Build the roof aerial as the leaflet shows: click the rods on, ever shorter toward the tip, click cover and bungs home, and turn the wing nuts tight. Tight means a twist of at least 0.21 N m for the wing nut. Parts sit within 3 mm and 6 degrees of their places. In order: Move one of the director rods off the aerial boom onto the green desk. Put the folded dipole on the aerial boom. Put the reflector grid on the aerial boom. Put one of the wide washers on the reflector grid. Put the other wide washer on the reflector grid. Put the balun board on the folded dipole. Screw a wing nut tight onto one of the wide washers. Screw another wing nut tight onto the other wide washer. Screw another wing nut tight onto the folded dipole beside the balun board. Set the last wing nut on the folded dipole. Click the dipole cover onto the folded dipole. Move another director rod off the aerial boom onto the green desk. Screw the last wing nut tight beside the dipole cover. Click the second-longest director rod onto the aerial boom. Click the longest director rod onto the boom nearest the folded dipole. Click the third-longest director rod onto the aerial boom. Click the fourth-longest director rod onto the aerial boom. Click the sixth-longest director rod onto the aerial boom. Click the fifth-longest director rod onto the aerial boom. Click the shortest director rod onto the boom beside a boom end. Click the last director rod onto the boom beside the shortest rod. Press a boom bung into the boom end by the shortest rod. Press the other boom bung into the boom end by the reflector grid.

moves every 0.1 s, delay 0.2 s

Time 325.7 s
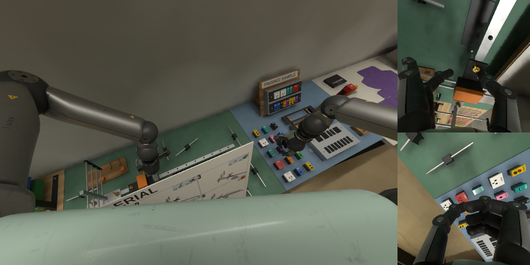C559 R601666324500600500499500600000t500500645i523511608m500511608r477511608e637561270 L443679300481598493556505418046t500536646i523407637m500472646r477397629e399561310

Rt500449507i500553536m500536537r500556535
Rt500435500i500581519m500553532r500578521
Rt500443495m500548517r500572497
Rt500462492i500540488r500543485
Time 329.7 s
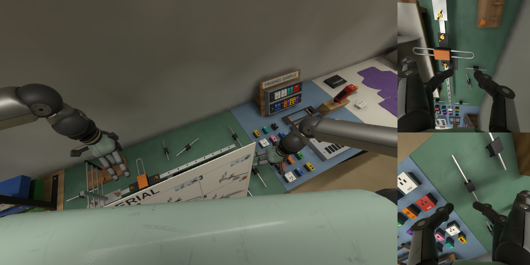C559 R586682314494600500400494499036t500471645i523600632m500525646r477601631e636568274 L420639307511599502455503589039t500529645i523407637m500472646r477397629e358547262

R493507495501481500500 L490488502499461501500e500496497
R492509494500483500500 L490487502499461501500e501495499
R490513494500486501500i500502498 L490487502498460501500
R493515496500491501500 L490487503498460501500
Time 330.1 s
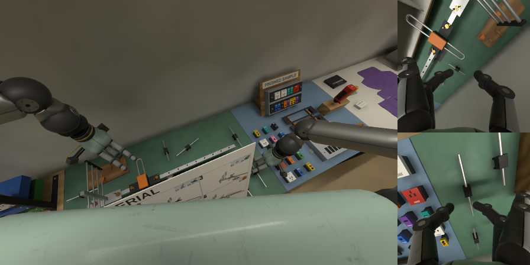C559 R583686313494600498405494471036t500472645i523599633m500526646r477601631e634570276 L415634309506600506413503549039t500529645i523407637m500472646r477397629e357545259

R496516497e493507509 L490487503498460501500e502490503
R498512498i500505495 L490487503498461501500e503483504
R500505499 L490487503498461500500e502485502
L490487502498461500500e501489501
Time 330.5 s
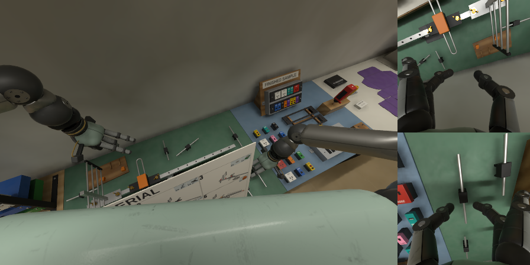C559 R580692311493600497408493461036t500472645i523597634m500526646r477601631e632573279 L411629311502600506400502492039t500529645i523407637m500472646r477397629e358542258

L489487502498460500500e502488501
L489487503498460500500e502491502
L489486504499461499500e502492500
L488485504499462499500e501489497
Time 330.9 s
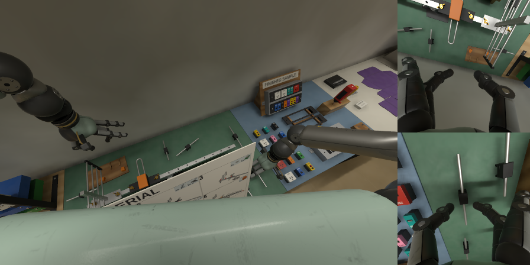C559 R580693311493600497408493461036t500472645i523598633m500526646r477601631e631574280 L406623312499600503422501438039t500529645i523407637m500472646r477397629e358537258

L486484504499463499500e501492497
L485482504499468499500e502490497
L484481504499474499500e502486496
L486483504499483500500e503485498
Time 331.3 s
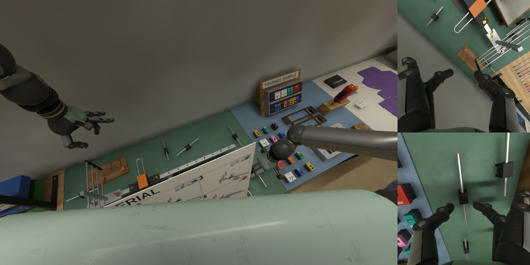C559 R580693311493600497408493461036t500472645i523598633m500526646r477601631e631574280 L401617315500600501467501405039t500529645i523407637m500472646r477397629e358534257

L489486503500491500500e503487498
L493490501e503491499
L497495500
hold
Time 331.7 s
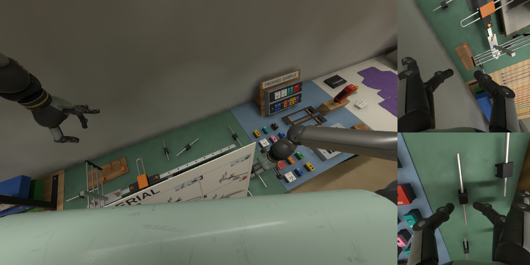C559 R580693311493600497408493461036t500472645i523598633m500526646r477601631e631574280 L395610317501600500489500401039t500529645i523407637m500472646r477397629e359528254

hold
hold
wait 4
R500504499
R499510499t500501500m500499500r500502498
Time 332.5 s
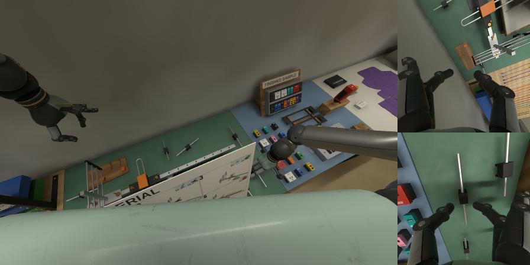C559 R580693311493600497408493461036t500472645i523598633m500526646r477601631e631574280 L395610317501600500489500401039t500529645i523407637m500472646r477397629e359527254

R499514499501499499500t500502500m500496500
R499516499t500510498i500502498m500485496r500499500
R499515498501499500500t500502500i500505496m500498500r500502498
R500512498t500504501m500498501
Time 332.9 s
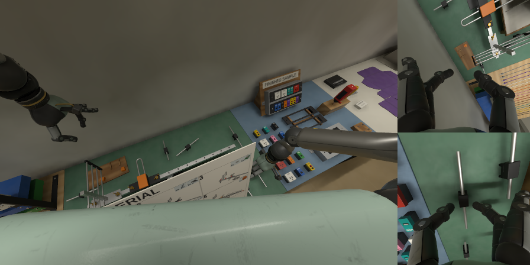C559 R580698311494600498409494460033t500473645i523598633m500524646r477601631e630576281 L395610317501600500489500401039t500529645i523407637m500472646r477397629e359527254

R500507498t500504501m500499502 L501499498
Rt500506501m500497501
R500500499t500505500m500495500
Rt500505500m500499500
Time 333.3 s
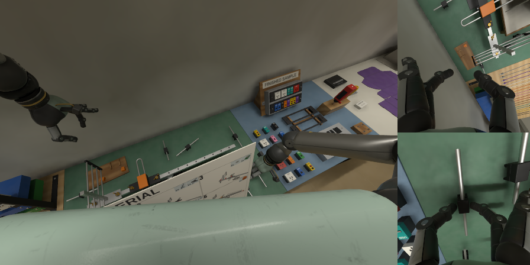C559 R580702311494600498409494459022t500478645i523601631m500518647r477600632e629579281 L395610317501600500489500401039t500529645i523407637m500472646r477397629e359527254

Rt500512495i500499500m500480492r500501499
Rt500525488i500497503m500463478r500498501
R500498499t500531482i500494505m500454468r500495504
R500492499t500529484i500493505m500457471r500494505
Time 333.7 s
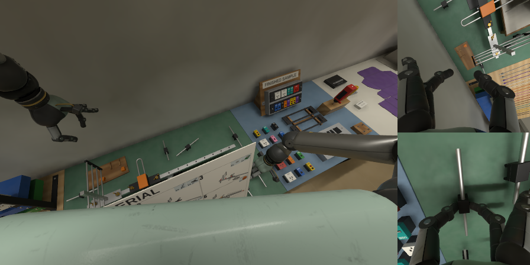C559 R580702311494600498409494459017t500482645i523600631m500516647r477599632e629579281 L395610317501600500489500401039t500529645i523407637m500472646r477397629e359527254

R500484500t500529484i500493505m500457471r500495503
R499472500i500493505m500456470r500497502
R496463500t500529484i500493504
R486458502i500493504m500455470r500495503
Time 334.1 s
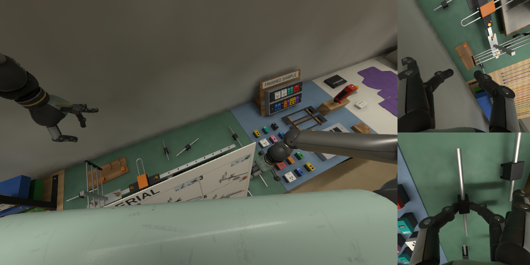C559 R579698311494600498409494459015t500483644i523592637m500516646r477591639e630577281 L395610317501600500489500401039t500529645i523407637m500472646r477397629e359527254

R474459504
R462464507499500500500i500494503e487496524
R453471509i500494503r500496502e479500534
R449480509e471505539
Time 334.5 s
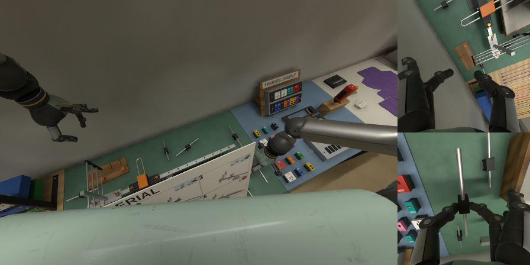C559 R571680313494600499409494459015t500483644i523585642m500516646r477586641e631571281 L395610317501600500489500401039t500529645i523407637m500472646r477397629e359527254

R447485509i500496502m500456470r500496502
R446489509
R446491509r500496502
R445493507e452502538
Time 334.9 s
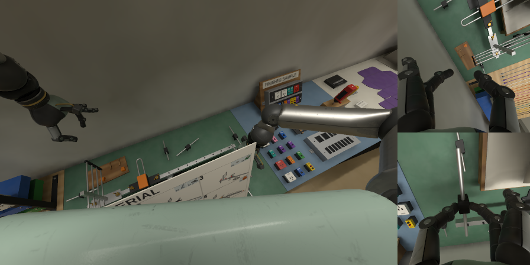C559 R550672317494600498409494459015t500483644i523579645m500516646r477583643e621573295 L395610317501600500489500401039t500529645i523407637m500472646r477397629e359527254

R445494506e448496537
R445494504e446492533
R444494501e444491529
R445495497500500500500e445497522
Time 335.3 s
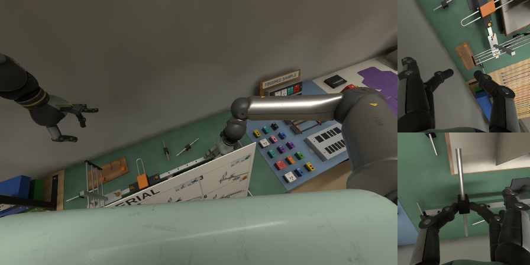C559 R526669320494600498409494459015t500483644i523578645m500516646r477580645e601574311 L395610317501600500489500401039t500529645i523407637m500472646r477397629e359527253

R447496493e445497517
R447497487e444494514
R449498483e446499508
R450500479e449504503
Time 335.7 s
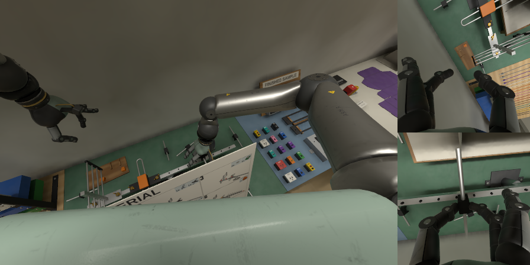C559 R502668319494600498409494460015t500483644i523578645m500516646r477580645e577572322 L395610316501600500489500401039t500529645i523407637m500472646r477397629e359527253

R454501477e450501500
R462503480e456496499
R471505485e466498497
R485509491
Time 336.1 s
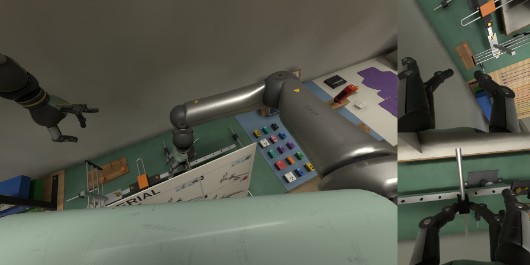C559 R481669310494600498409494460015t500483644i523578645m500516646r477580645e554572324 L395610316501600500489500401039t500529645i523407637m500472646r477397629e360527253

R496512496
R501508499
R501502499
hold
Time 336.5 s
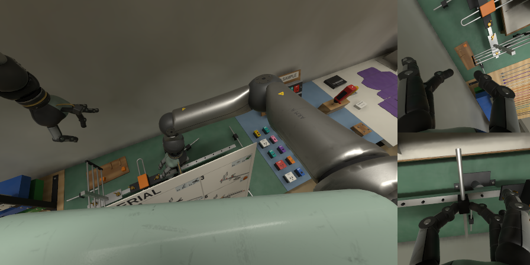C559 R475673308494600498409494460015t500483644i523578645m500516646r477580645e545573322 L395610317501600500489500401039t500529645i523407637m500472646r477397629e360527254

L500499498
hold
R502501498500500501500
R502504498
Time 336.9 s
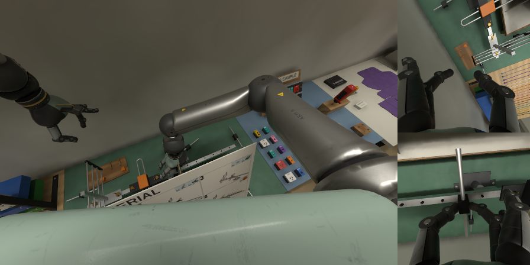C559 R474673308494600498409494460015t500483644i523578645m500516646r477580645e544574322 L395610316501600500489500401039t500529645i523407637m500472646r477397629e360527254

R502505499
R501505499
R501504499
R501504499
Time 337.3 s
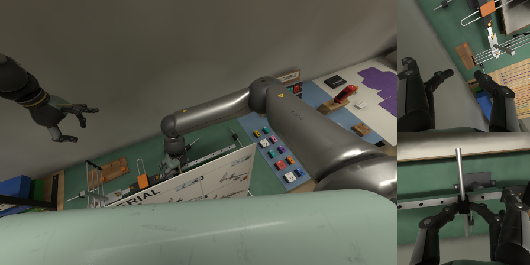C559 R475675307493600498409493460015t500483644i523578645m500516646r477580645e545575322 L395610317501600500489500401039t500529645i523407637m500472646r477397629e360527254

R501504499
R501505499
R501506499
R501508499
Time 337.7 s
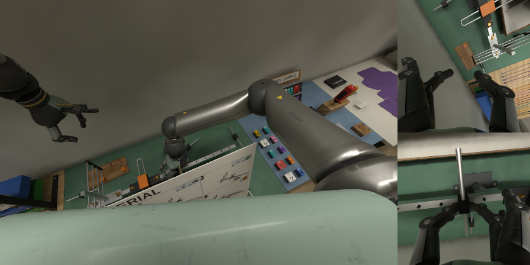C559 R475678307493600498409493460015t500483644i523578645m500516646r477580645e545576322 L395610316501600500489500401039t500529645i523407637m500472646r477397629e360527254

R501510499i500499500m500455469r500499500
R501512499t500530483m500454468
R500512499499500500500t500532482m500452466r500498500
hold
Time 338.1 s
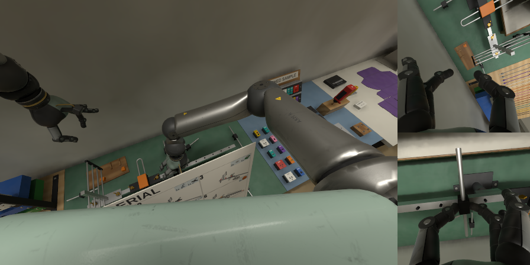C559 R474679308493600498409493459014t500484643i523578645m500516645r477579645e544577322 L395610317501600500489500401039t500529645i523407637m500472646r477397629e359527254

R501507499
R501502499
R500499499
R500497499
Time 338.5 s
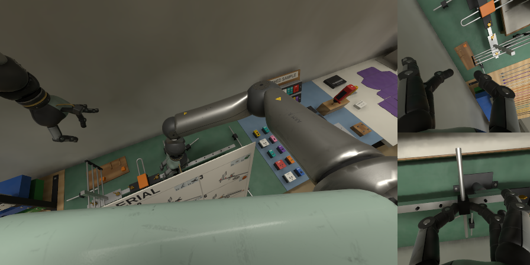C559 R474679308493600497409492459014t500484643i523577645m500516645r477577645e544577322 L395610317501600500489500401039t500529645i523407637m500472646r477397629e359527254

R501497499
R501497499t500533481m500452465
hold
hold
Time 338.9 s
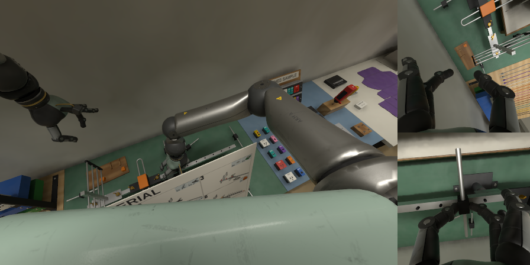C559 R475678307493600497409493460015t500483644i523577645m500515646r477577645e545577321 L395610316501600500489500401039t500529645i523407637m500472646r477397629e360527253

R500498499t500526487m500461476
Rt500509496m500485494
Rt500499500m500500501
hold
R501499499m500501500
R501499499t500500499
R502493500t500499500i500503499m500503499r500503499
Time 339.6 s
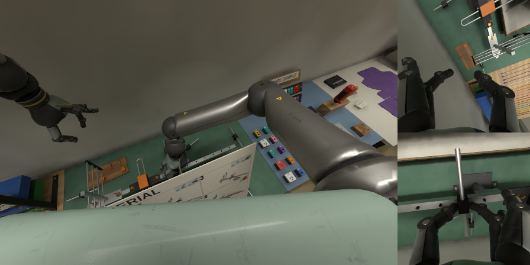C559 R474678307493600497409492460019t500480644i523577645m500517647r477577645e545577321 L395610316501600500489500401039t500529645i523407637m500472646r477397629e360527254

R504486500t500498499m500503499
R513481502m500503499
R523479505t500499500i500509495m500502500r500510495e521484507
R535477509t500499501i500514492r500516491e533479508
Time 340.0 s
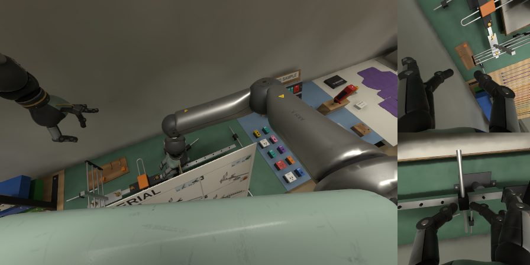C559 R476674307493600497409492459023t500479644i523580644m500519646r477579644e546575322 L395610316501600500489500401039t500529645i523407637m500472646r477397629e360527253

R543476511i500516490r500516490
R547476512500500499500t500499501i500513491r500513491
R547476512i500510492r500509493
R547476511r500506495
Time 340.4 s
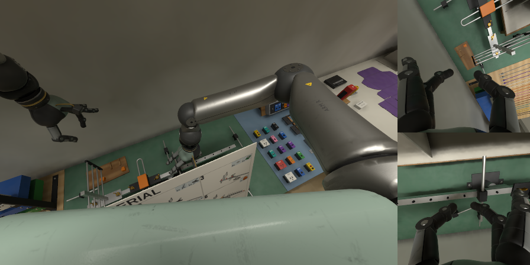C559 R491664312493600497409492460026t500478644i523594636m500521646r477594636e560567325 L395610316501600500489500401039t500529645i523407637m500472646r477397629e360527253

R547476512500500499500i500504496
R547477512500500498500e543475491
R548477512r500501499e539467489
R548476512i500501499e540468485 Le502497503
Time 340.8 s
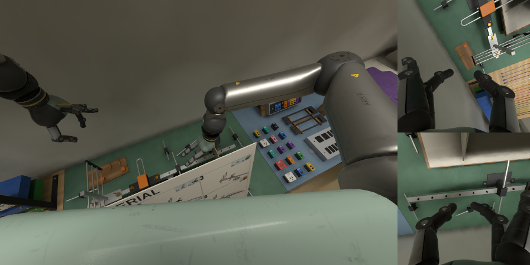C559 R511654317494600498409494459026t500477645i523601630m500521646r477602630e581559323 L395610316501600500489500401039t500529645i523407637m500472646r477397629e359527253

R547476512500501499500
R548477512
R548476513501500499500e537483475
R548476512501500498500e531475475
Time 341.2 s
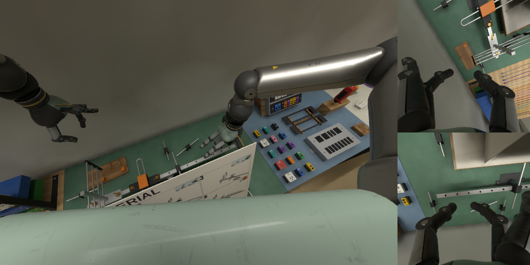C559 R531644323496600498408495460026t500477645i523602629m500521646r477602629e599547316 L395610316501600500489500401039t500529645i523407637m500472646r477397629e359527253

R547476512e527475474
R547476512500500499500e528484472
R547477512500500499500e525484472
R548476513500500498500e522485473
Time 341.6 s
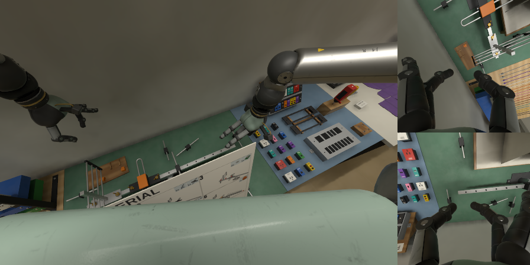C559 R551633329497600499408497460026t500477645i523602629m500521646r477602629e615537304 L395610316501600500489500401039t500529645i523407637m500472646r477397629e359527253

R547476513501500498500e520492474
R547476512e517494475
R547476512e512489478
R547476512500501498500e510490481
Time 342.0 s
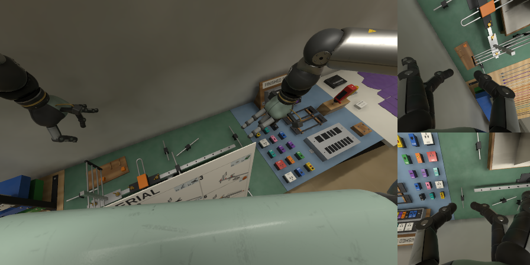C559 R571623334498600500408498460026t500477645i523602629m500521646r477602629e625532291 L395610317501600500489500401039t500529645i523407637m500472646r477397629e359527253

R545477511e508495485
R541479510e506496488
R535482509e502492492
R525487507e500490495
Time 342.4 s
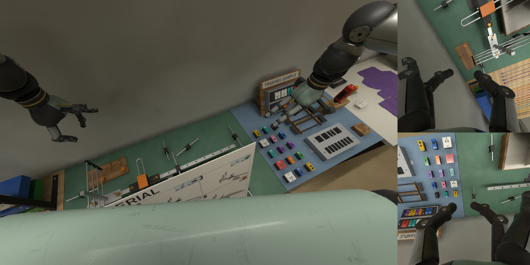C559 R591613340499600500408499461026t500477645i523602629m500521646r477602629e631529282 L395610317501600500489500401039t500529645i523407637m500472646r477397629e359527254

R516490504e498490498
R508495501
hold
hold
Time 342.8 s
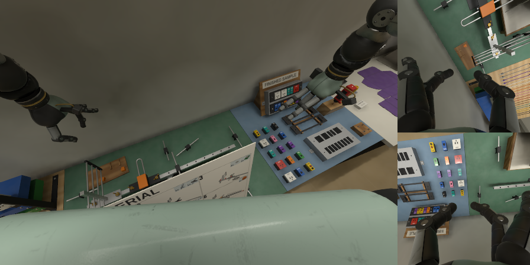C559 R601609342499600499408499461026t500477645i523602629m500521646r477602629e632526278 L395610317501600500489500401039t500529645i523407637m500472646r477397629e359527253

hold
B500500503
B500498511
B500497523
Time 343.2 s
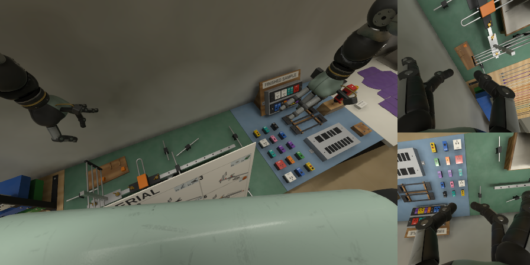C559 R601609342500600499408500461026t500477645i523602629m500521646r477602629e632526278 L395610317501600500489500401039t500529645i523407637m500472646r477397629e359527254

B499495536
B499494547
B499492556
B499491565
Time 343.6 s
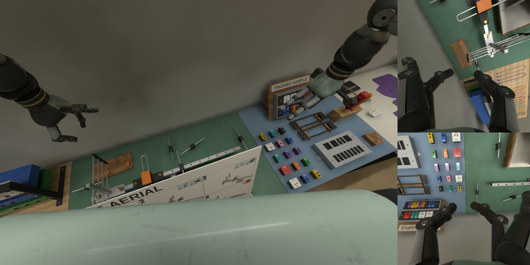C559 R601609342500600499408500461026t500477645i523602629m500521646r477602629e632526276 L395610316500600500489500401039t500529645i523407637m500472646r477397629e359527256

R500499499 B499491571
B499490575
B499490576
B500490578
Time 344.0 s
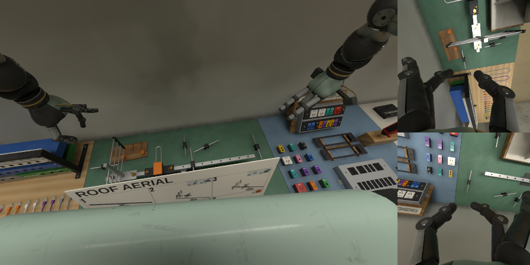C559 R601609342500600499408500461026t500477645i523602629m500521646r477602629e633526275 L395610317501600500489500401039t500529645i523407637m500472646r477397629e359527257

B500490576
B499491569
B499492562
R500499498501500500500 B499493555
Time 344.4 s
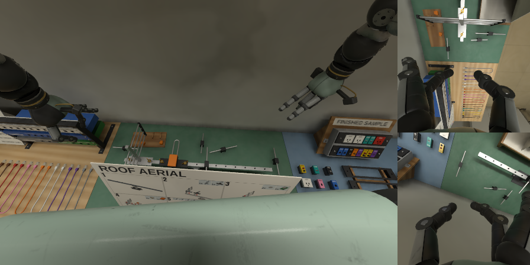C559 R601609342500600499408500461026t500477645i523602629m500521646r477602629e633526275 L395610317501600500489500401039t500529645i523407637m500472646r477397629e360527257

B499494547
B499495534
B500497522
B500499510
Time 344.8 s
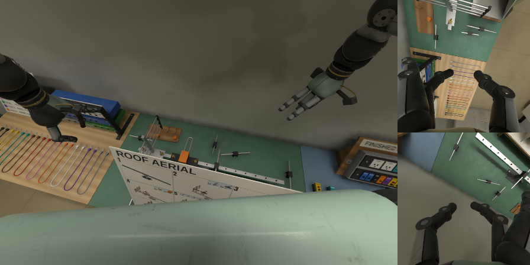C559 R601609342500600500408500461026t500477645i523602629m500521646r477602629e633526276 L395610317501600500489500401039t500529645i523407637m500472646r477397629e359527255

hold
hold
hold
L502505497500501500500t500501500m500499500
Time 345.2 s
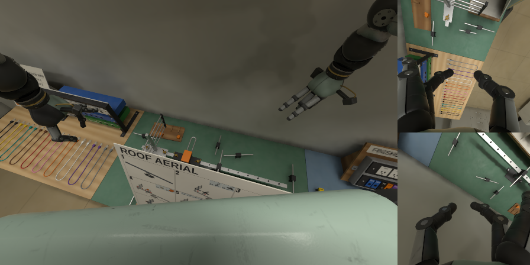C559 R601609342500600500408500461026t500477645i523602629m500521646r477602629e632526278 L395610317501600500489500401039t500529645i523407637m500472646r477397629e359527253

L505511497500504500500
L508516496501510501500
L509518497501516502500
L509520496501524503500
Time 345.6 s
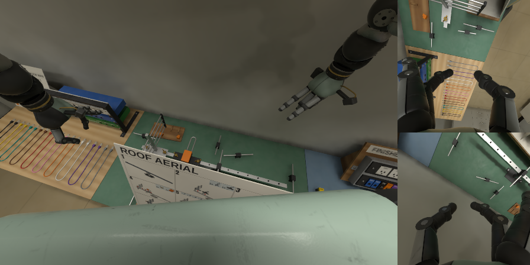C559 R601609343500600500408500461026t500477645i523602629m500521646r477602629e632526278 L396613316500600500484500401040t500530645i523407637m500472646r477397629e359528254

L509520496502530503500
L508519495503534503500e500503504
L508519495504536503500e498509501
L508518495504537502500e496518499
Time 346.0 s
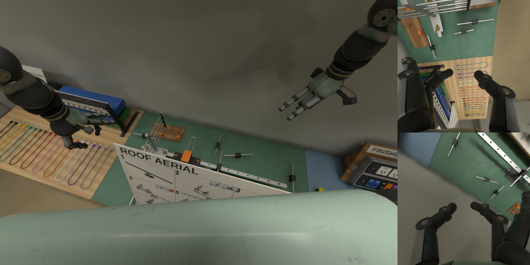C559 R601609342500600500408500461026t500477645i523602629m500521646r477602629e632526278 L400622315497600503448501414041t500530645i523407637m500471646r477397629e359529257

L507519495504538502500e494522495
L507518495505538501500e494523491
L506518495505536501500e493521487
L506519494505537500500e494522485
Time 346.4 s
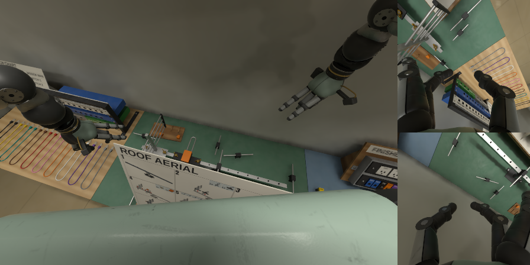C559 R601609342500600500408500461026t500477645i523602629m500521646r477602629e632526278 L403630314497599511411502455041t500530645i523407637m500471646r477397629e358535256

L506519493504537499500e494522483
L506518493504537499500e494519482
L505518493505537498500e495516481
L504518492505537498500e496512482
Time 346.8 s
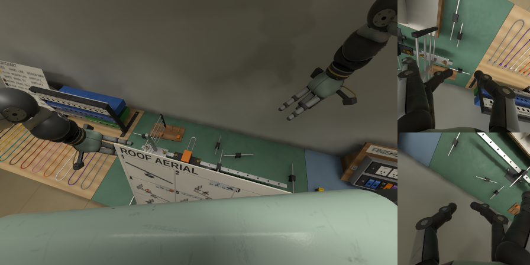C559 R601609343500600500408500461026t500477645i523602629m500521646r477602629e632526278 L406639312505598517400504509041t500530645i523407637m500471646r477397629e355545249

L504518491504538497500
L504518491503538497500
L503518491503537496500
L503517490503537495500
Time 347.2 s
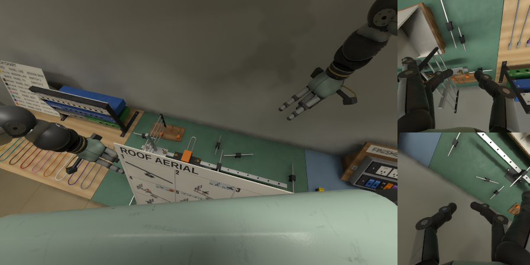C559 R601608343500600500408500461026t500477645i523602629m500521646r477602629e632526278 L409647309518597516421505561041t500530645i523407637m500471646r477397629e354550242

L502516489502538495500
L502517489502538496500
L502517488501537496500
L502520486500537495500
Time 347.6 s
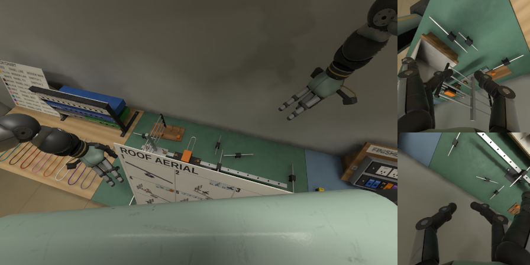C559 R601608343500600500408500461026t500477645i523602629m500521646r477602629e632526278 L410654305531595505465506594041t500530645i523407637m500471646r477397629e354552243

L502525484499536495500
L503536483500526497500e507515525
L504547481500515499500
L505554482
